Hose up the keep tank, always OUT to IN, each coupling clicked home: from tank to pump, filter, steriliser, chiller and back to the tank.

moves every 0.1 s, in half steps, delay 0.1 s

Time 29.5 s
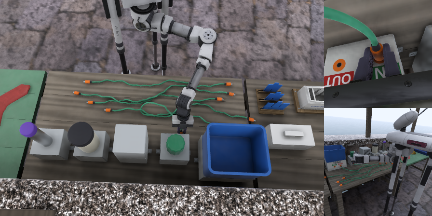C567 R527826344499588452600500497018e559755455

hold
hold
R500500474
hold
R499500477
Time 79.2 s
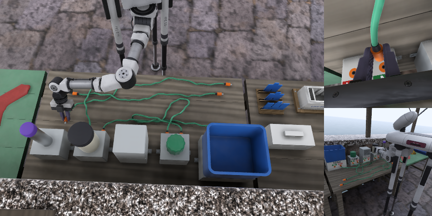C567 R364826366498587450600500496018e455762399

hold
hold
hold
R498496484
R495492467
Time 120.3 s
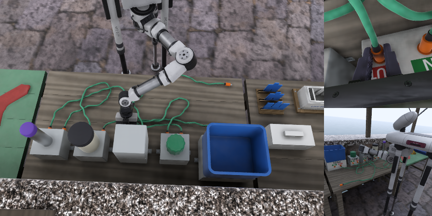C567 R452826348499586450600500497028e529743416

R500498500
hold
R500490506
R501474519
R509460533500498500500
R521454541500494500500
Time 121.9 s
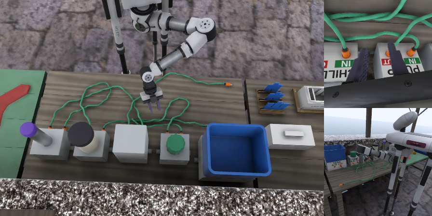C567 R493809376518586453593500536034e554731452

R601494556500470500500e522486597
R601498556502472499500e518488596
R601500556502472499500e514492598
R601500556500470500500e506494595
R601504556500470500500e501496592
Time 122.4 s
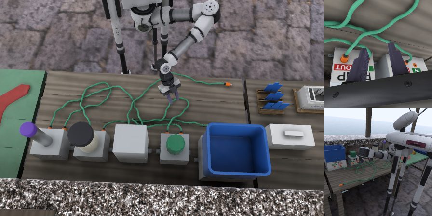C567 R520807390529586459581500559034e561728478

R599506557502472499500e498500585
R599510557502472499500e494500580
R599512557500472500500e490500575
R599514557500472500500e487502570
R599514557500470500500e489506563
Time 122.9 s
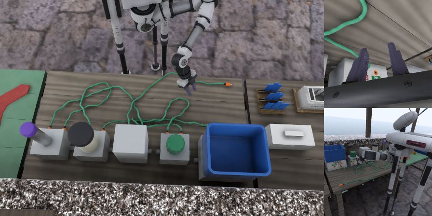C567 R546809405539587469563500578034e560728501

R599518557500470500500e488510555
R597520558499472498500e487508548
R597522558501472497500
R594522557500472500500
R594528555500472500500e495520530
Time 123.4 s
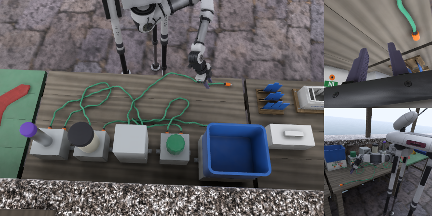C567 R572814420546586480540500592034e557731516

R594530555500474500500e496518521
R581528549502476499500e499520513
R561522538500482500500e499518509
R537514522499488498500e500512506
R516506508e501506502
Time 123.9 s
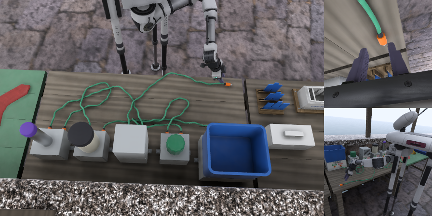C567 R594821433549587491519500598034e556736522

Re501500497
hold
hold
hold
R507516497500498500500
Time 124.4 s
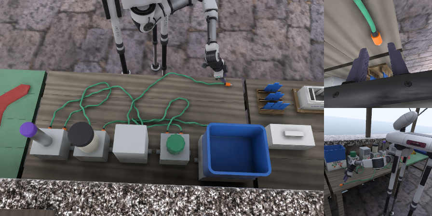C567 R597822434550586492516500599034e556736522

R517534495500496500500
R523544493501494502500
R523544493500494500500
R520538496500496500500e509524485
R518530497e506514489
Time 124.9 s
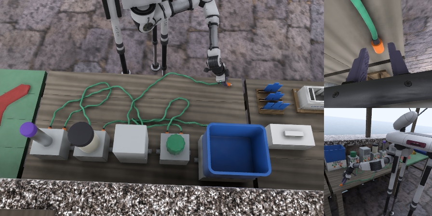C567 R601831432550587494513500599034e558743518

R514526498
R512522497
R508514499
hold
hold
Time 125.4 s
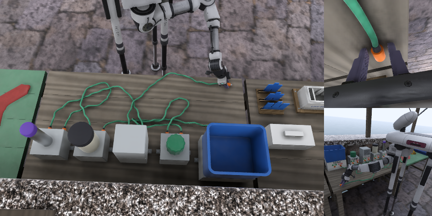C567 R604836432549587494512500599034e560747516

R501502502500500500466
hold
hold
hold
hold
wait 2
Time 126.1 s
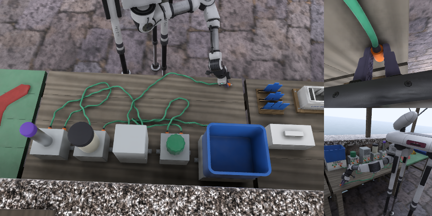C567 R604836432549587494512500599018e560747516

hold
R500480500
R501456497
R501438487500502500500e496458495
R499438470500506500500
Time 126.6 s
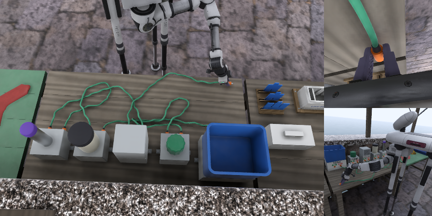C567 R605830431549587494512500599018e559745517

R498446436500516500500
R497458408500522500500
R495464392500526500500e516488429
R493466388500528500500
R495468387500532500500
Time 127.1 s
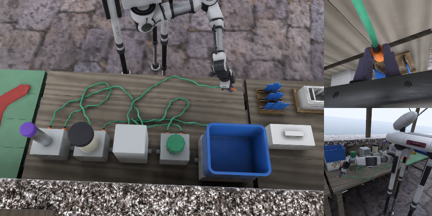C567 R603818411548587486529500596018e561738506

R495472387500536500500e510504433
R495476392497538499500e507504437
R493478399497538499500e504506442
R492482412500540500500
R492486423500540500500
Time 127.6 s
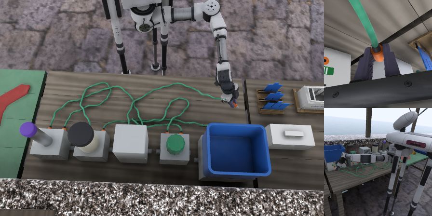C567 R602811383540587471559500581018e564739489

R493494436500540500500
R495498446500538500500
R495502455500538500500e501518480
R493508462500540500500e501522482
R494514470500540500500e502530488
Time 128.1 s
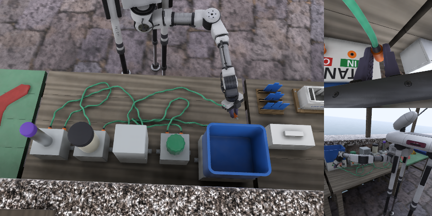C567 R600810367527587459584500555018e564744480

R495520476500540500500e502532488
R493524483500540500500
R492528486500540500500
R492534490498538501500
R493540494500538500500
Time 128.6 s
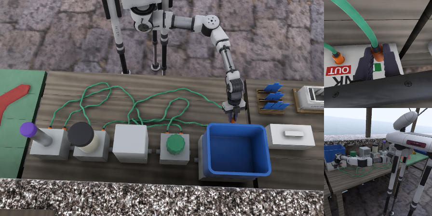C567 R598816362510587451598500521018e564753477

R494542490500534500500
R494540481500528500500
R495534472500518500500
R498526468
R500514478499502498500
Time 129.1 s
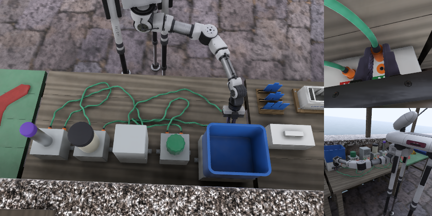C567 R596826357498587450600501497018e563764471

R501504491
hold
hold
R493496483e499490481
R488492464
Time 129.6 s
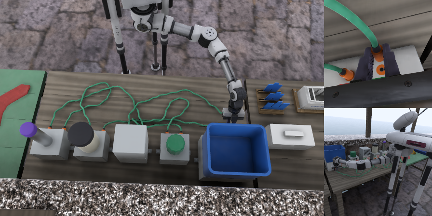C567 R596827355499586450600500497018e562766468

R489492457
R493496462
R498498473
R499498481
R500500489
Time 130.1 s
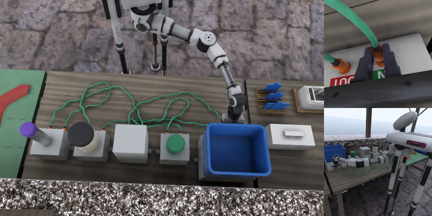C567 R594826346499587450600500497018e560765459

R499500492
R501500491
R500498489
R497500486
R497500482
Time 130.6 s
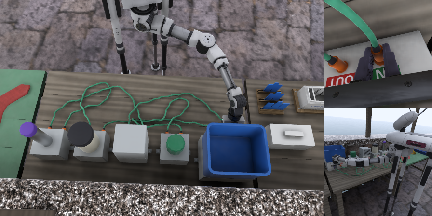C567 R595826344499587450600500497018e559765456

R497500477
R498500475
R498500468496500500500
R496500465
hold
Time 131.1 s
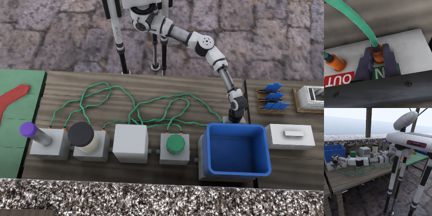C567 R595826342498588452600500496018e557765452

R498500473
hold
hold
R496500480
R497500488
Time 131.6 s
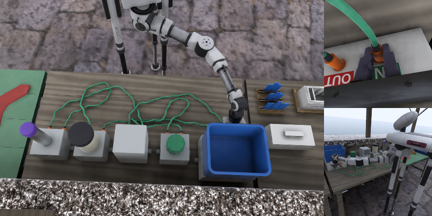C567 R595826342498588452600501496017e557765451

R498500496e507494517
R499500503e508492514
R497500503e506496509
Re502504506
hold
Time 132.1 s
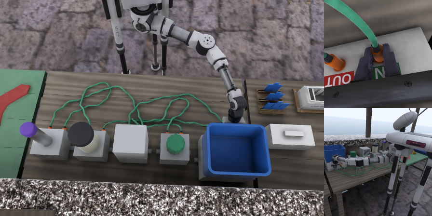C567 R594826342499586449600500497018e558764454

hold
R500498500500500500500
hold
hold
hold
R501500502500500500516
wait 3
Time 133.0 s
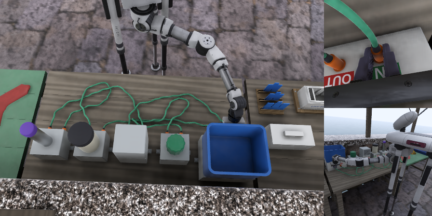C567 R595826342499586449600499497022e558765454

R498498501
R498486512
R499472524501500502540
R501458534501500502540
R500452537500500500532
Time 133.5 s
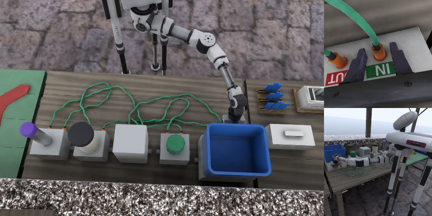C567 R594823344499586449600500497048e560763457

R500448543e516466554
R501446551
R504442557
R502444558
R501442556e506464558
